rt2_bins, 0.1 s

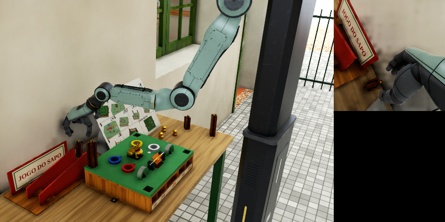R 669 232 125, 16 -14 -98, 84 54 6, 61, tips 19 16 148, 31 97 150, 8 97 150, -14 48 79. Base. Camera -390 1083 857, 51 -75 -42, -82 -57 4

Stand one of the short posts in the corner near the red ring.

0 129 129 122 126 127 130 129 129 132 128 128 125 128 128 126 128 128 128 128 128 128 128
